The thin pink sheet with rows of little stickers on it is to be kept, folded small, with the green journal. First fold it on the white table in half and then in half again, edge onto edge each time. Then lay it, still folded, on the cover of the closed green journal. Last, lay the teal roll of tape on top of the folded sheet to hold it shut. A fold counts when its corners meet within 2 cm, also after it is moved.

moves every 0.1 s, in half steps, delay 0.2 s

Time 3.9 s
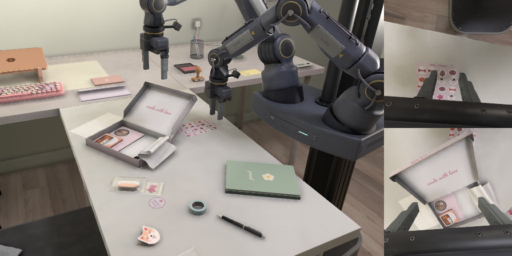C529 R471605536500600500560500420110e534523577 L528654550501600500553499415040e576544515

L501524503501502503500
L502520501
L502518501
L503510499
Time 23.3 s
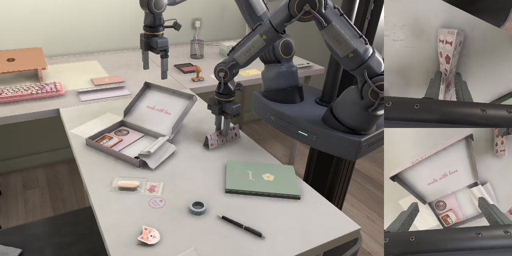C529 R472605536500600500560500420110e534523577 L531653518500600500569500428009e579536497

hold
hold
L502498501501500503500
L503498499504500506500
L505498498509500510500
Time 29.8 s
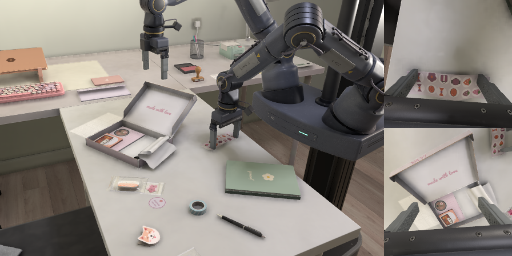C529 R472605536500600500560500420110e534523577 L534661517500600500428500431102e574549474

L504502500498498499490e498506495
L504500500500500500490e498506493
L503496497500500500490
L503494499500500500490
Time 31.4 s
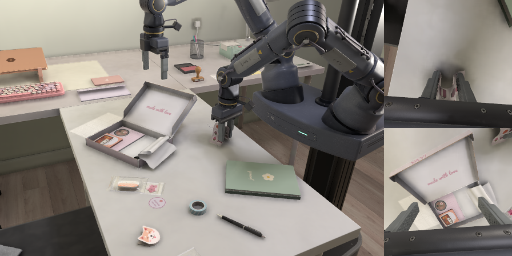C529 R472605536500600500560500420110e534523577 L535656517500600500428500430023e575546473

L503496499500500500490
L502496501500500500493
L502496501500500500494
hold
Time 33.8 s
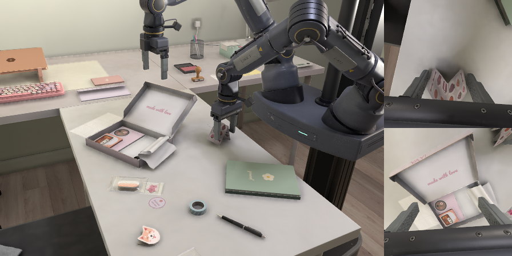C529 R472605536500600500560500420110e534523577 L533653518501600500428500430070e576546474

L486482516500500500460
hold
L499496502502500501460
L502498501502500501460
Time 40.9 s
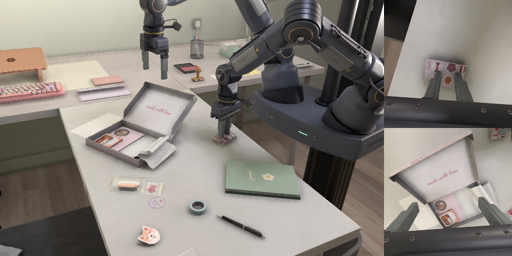C529 R472605536500600500560500420110e534523577 L534654522500600500433500426024e575545477

L501454498500500500540
L504478501500500500540
L502492501500500500540
L502498501500500500540
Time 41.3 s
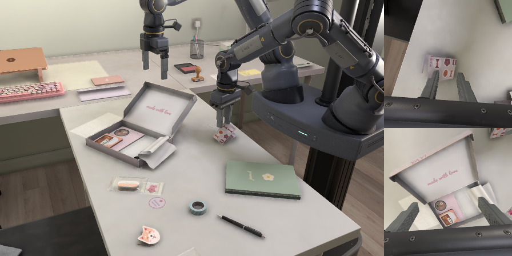C529 R472605536500600500560500420110e534523577 L533644521500600500433500426047e579541475

L503498499500500500537
hold
hold
L502500501
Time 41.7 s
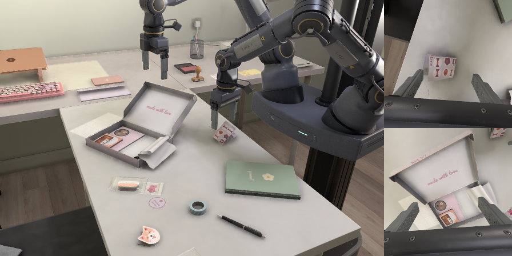C529 R472605536500600500560500420110e534523577 L533644521500600500433500426098e579541475

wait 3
L507506505500502500500
L513516511500504500500e492512499
L519530518500508500500e485516505
L520540520500510500500
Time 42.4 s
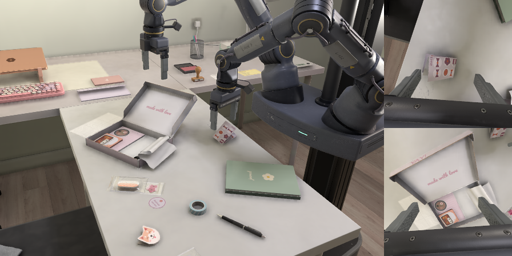C529 R472605536500600500560500420110e534523577 L533645521500600500432500427098e578542476

L516546514500508500500
L508548507
L504540501
L502530501499500502467
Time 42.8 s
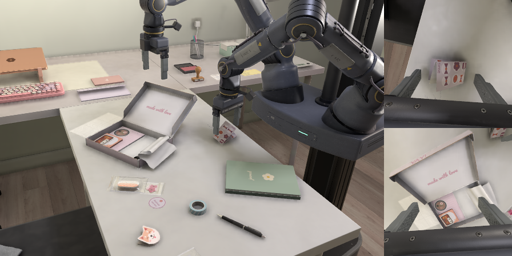C529 R472605536500600500560500420110e534522577 L536654525501600500428500430098e574546478

L501520498
L503516499
hold
hold
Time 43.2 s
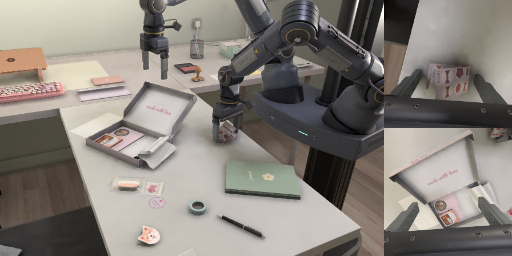C529 R472605536500600500560500420110e534522577 L536660525500600499428499431098e572548480

hold
hold
hold
hold
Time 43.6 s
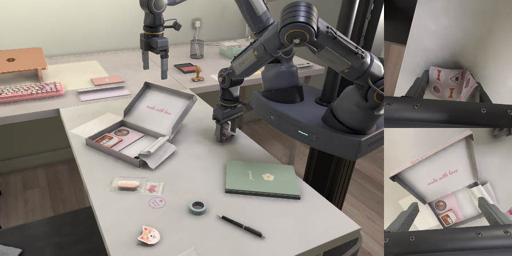C529 R472605536500600500560500420110e534522577 L536661525500600499428500431065e572549480

hold
L503486499
L503472499
L504450495
L507436486
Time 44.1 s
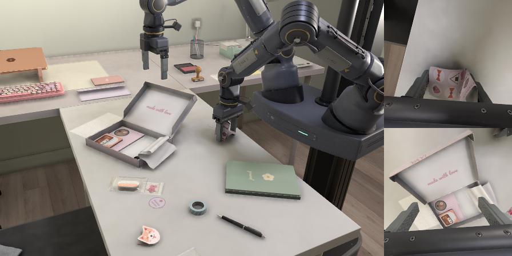C529 R472605536500600500560500420110e534522577 L536658525500600499428499430065e573547480

L518448458
L528474431
L535492413e540484432
L537498407e543490431
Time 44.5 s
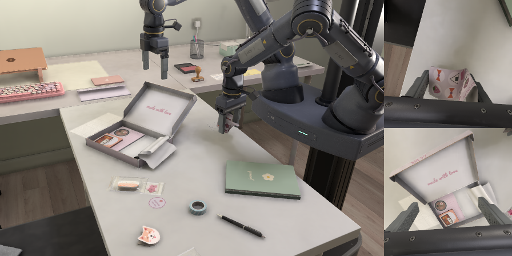C529 R472605536500600500560500420110e534522577 L539649517500600499428499430065e580540472

L539502401e547490432
L539502401e548488439
L539502401e551490442
L539504401e552492445
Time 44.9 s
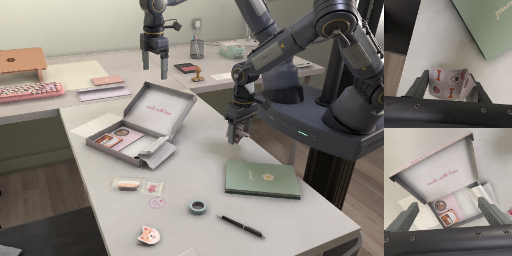C529 R472605536500600500560500420110e534523577 L546649497500600500428499431065e590537459

L539504399e556494446
L537502401e557496451
L537502405e555498456
L533502416
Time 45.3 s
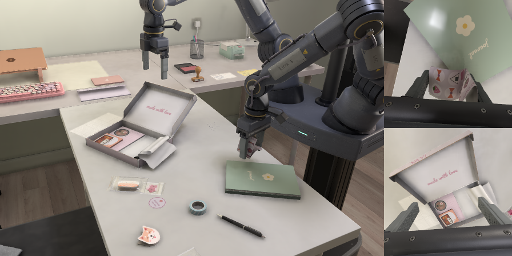C529 R472605536500600500560500420110e534523577 L553650476500600500428500431065e601536447

L526502437
L517500459
L506498483500500500500
hold
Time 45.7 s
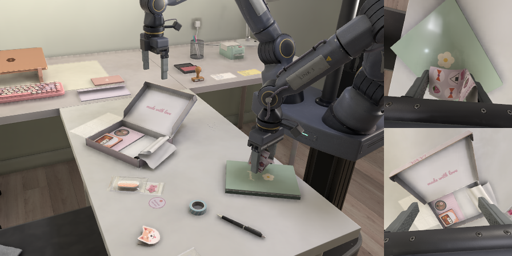C529 R472605536500600500560500420110e534523577 L558650463500600500428500431065e609535442

L502500501
hold
L502500501
L500508500
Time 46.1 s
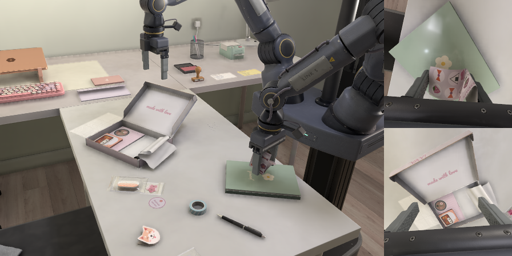C529 R472605536500600500560500420110e534523577 L559650462500600500428500431065e610535441

L502516501
L502520501
L502520501
L502518501
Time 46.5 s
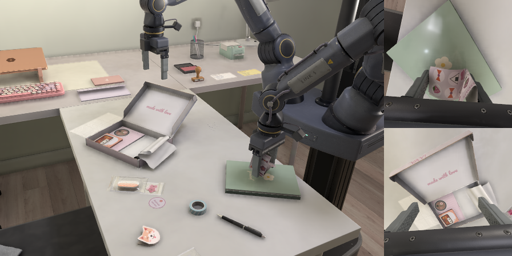C529 R472605536500600500560500420110e534523577 L559653462500600500428500431065e608537441

L502514501
L502508501
hold
hold
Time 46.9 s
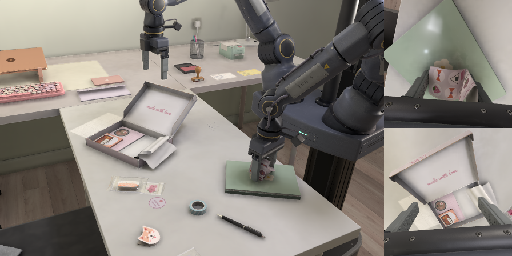C529 R472605536500600500560500420110e534523577 L559656462500600500428500431065e606539441

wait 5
L499498502500500500532
hold
L502498501
hold
hold
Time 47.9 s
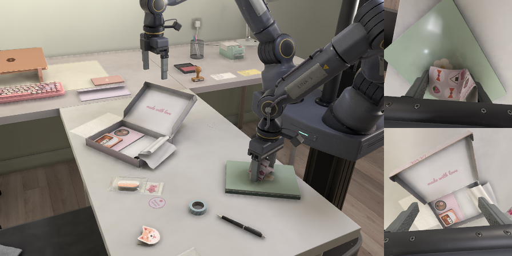C529 R472605536500600500560500420110e534523577 L558656462500600500428500431065e606539441

L502496501
L502484501
L502466501
L502436501
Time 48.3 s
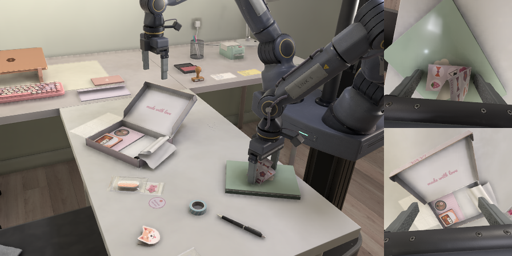C529 R472605536500600500560500420110e534523577 L559656462500600500428500431097e606538441

L499414497
L481418487
L462442471
L436474453
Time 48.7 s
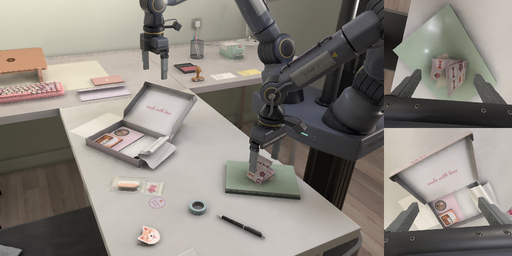C529 R472605536500600500560500420110e534523577 L558642462500600500428500431097e615531443

L420498440
L412510433
L412510433500500500464
L408510432
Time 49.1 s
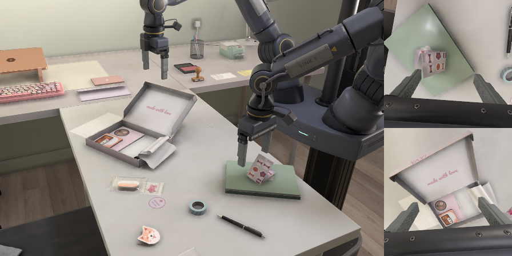C529 R472605536500600500560500420110e534523577 L544638452500600500428500431097e608538440

L411510435e440568489
L413512436e438574494
L417518437
L431538449
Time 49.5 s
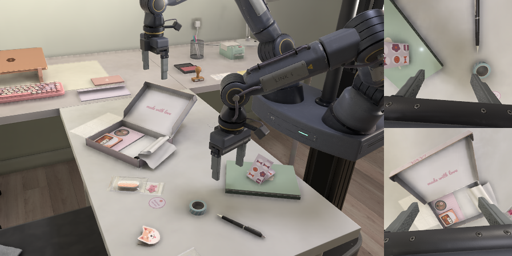C529 R472605536500600500560500420110e534522577 L525640438501600501428501431070e595552438

L452556463
L472556477
L485542488
L495518496
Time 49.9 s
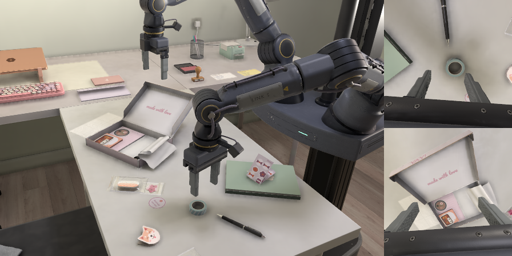C529 R472605536500600500560500420110e534522577 L512649428501600501428501431061e585566440

hold
L502500501
hold
L502500501
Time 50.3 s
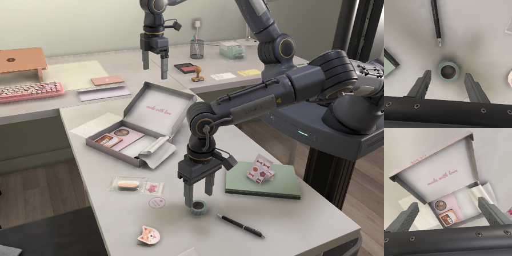C529 R472605536500600500560500420110e534522577 L511653428500600500428500431061e584568440

L502510501
L502522501
L503530499
L503526499500500500477
L502518501
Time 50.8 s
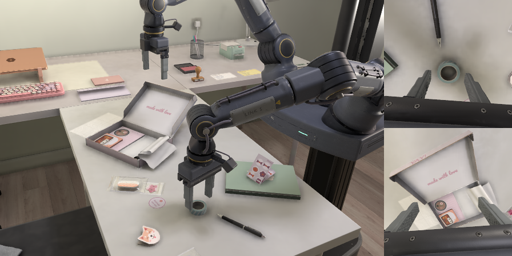C529 R472605536500600500560500420110e534522577 L511656428500600500428500431061e583570440

L502506501
hold
hold
L502498501
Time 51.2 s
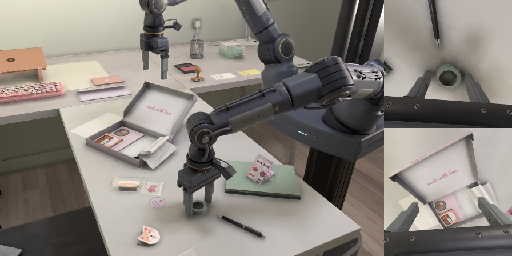C529 R472605536500600500560500420110e534522577 L511659427500600500428500431050e583572440

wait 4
L502486501
L502470501
L502442501
L505424504
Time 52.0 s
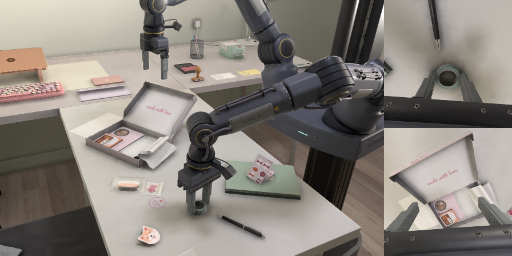C529 R472605536500600500560500420110e534522577 L511657427500600500428500431043e583570440

L515418510
L528428521
L547450534e545444489
L564470547500500500500
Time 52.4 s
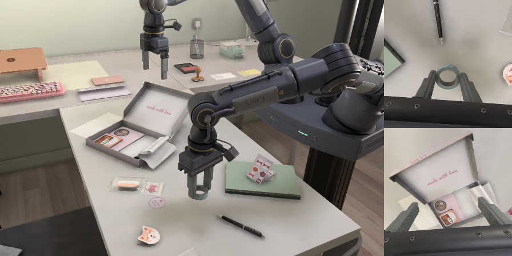C529 R472605536500600500560500420110e534522577 L512643429500600500428500431043e588559440

L578486555
L583490563
L585494564
L587496564
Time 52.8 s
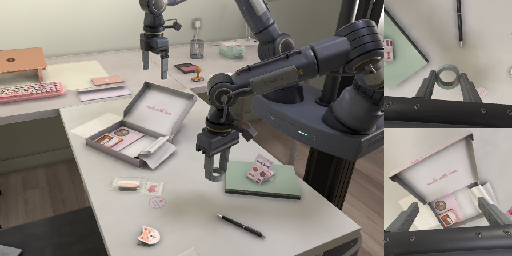C529 R472605536500600500560500420110e534522577 L525637438500600499428499431043e599546439

L585496564
L583496563
L581496562
L573496555
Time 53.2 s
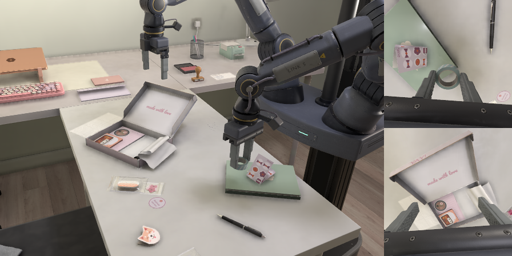C529 R472605536500600500560500420110e534523577 L543636451500600500428500431043e610535441

L555496542
L535496526
L517498511
hold
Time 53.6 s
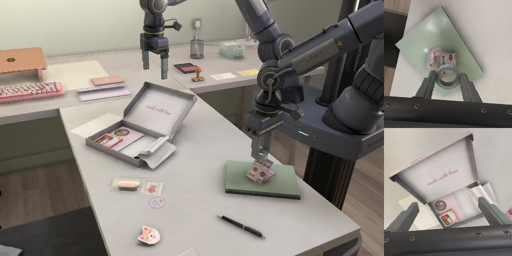C529 R472605536500600500560500420110e534523577 L556636461500600500428500431043e616529444

L502500501
hold
L502500501
L504504495
L510514491500502500500e500510487
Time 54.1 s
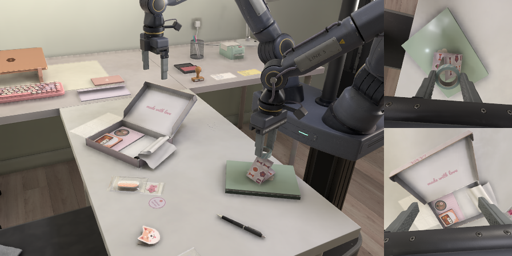C529 R472605536500600500560500420110e534523577 L557636462500600500428500431043e616529444

L513526499e496514488
L517534511
L517538517
L517538517
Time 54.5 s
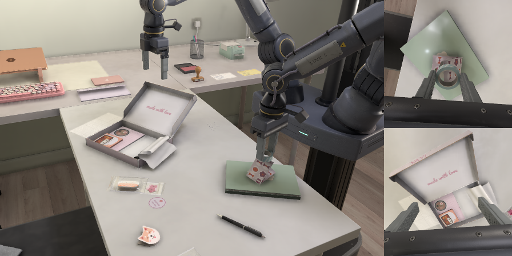C529 R472605536500600500560500420110e534523577 L559640462500600500427500431043e616531443

L514536514
L513534511
L510528508
L509520505
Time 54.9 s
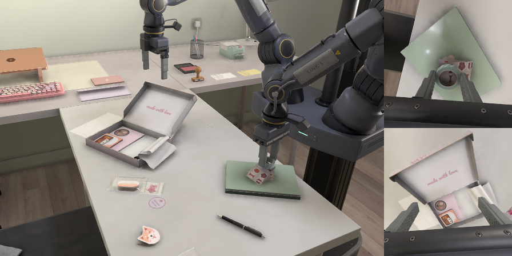C529 R472605536500600500560500420110e534523577 L562648465500600500427500431043e611533443

L506510502
hold
hold
hold
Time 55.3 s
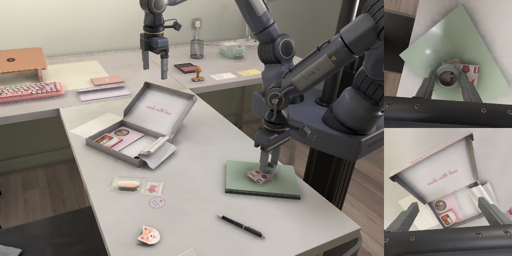C529 R472605536500600500560500420110e534523577 L563652465500600500427500431043e610534443

L501498503500500500510
L503498503500500500504
hold
L502500501499500502518
L501498498
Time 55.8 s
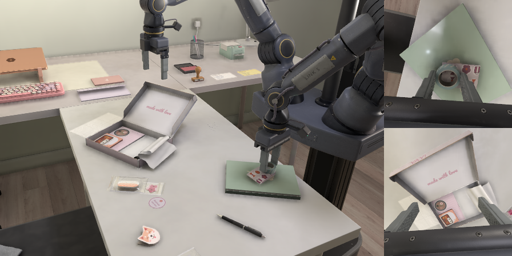C529 R472605536500600500560500420110e534523577 L563651466500600500427500431054e610534443

L501498498500500500500
hold
L500496500
L502488501
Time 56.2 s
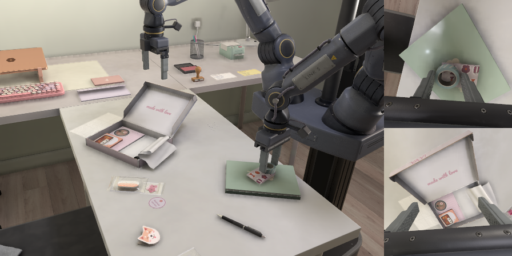C529 R472605536500600500560500420110e534523577 L563651465500600500427500431061e610534443

L502476501500500500540
L502464501500500500540
L502452501500500500535
L502438501
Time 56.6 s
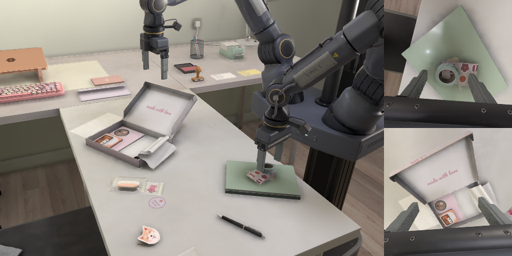C529 R472605536500600500560500420110e534523577 L563647466500600500427500431090e613532443

L502426501
L502418501
L502422501
L502440501
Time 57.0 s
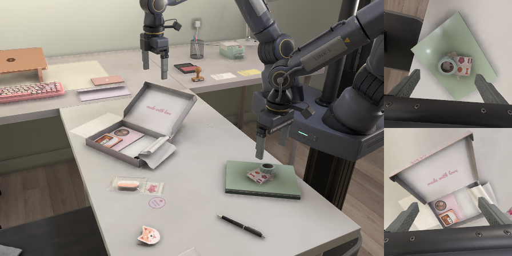C529 R472605536500600500560500420110e534523577 L563633466500600500427500431110e622526446

L502462501
L502484501
hold
L502498501
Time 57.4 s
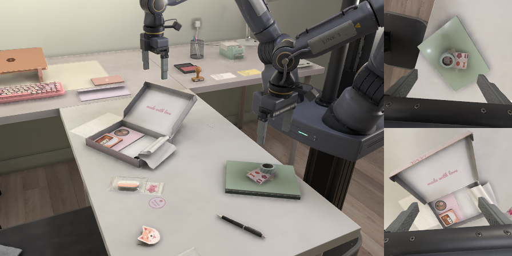C529 R472605536500600500560500420110e534523577 L563624466500600500427500431110e627523449

hold
hold
hold
hold
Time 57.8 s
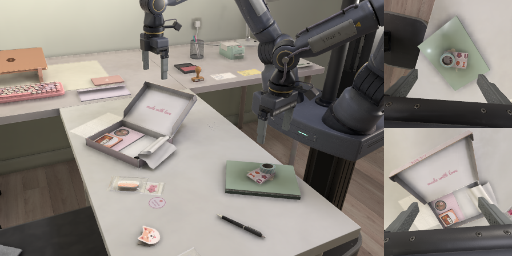C529 R472605536500600500560500420110e534523577 L563624466500600500427500431110e627523449

hold
hold
hold
hold
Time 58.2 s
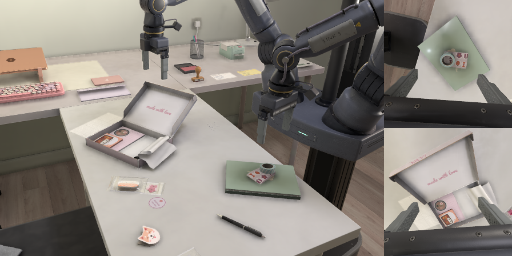C529 R472605536500600500560500420110e534523577 L563624466500600500427500431110e627523449

done
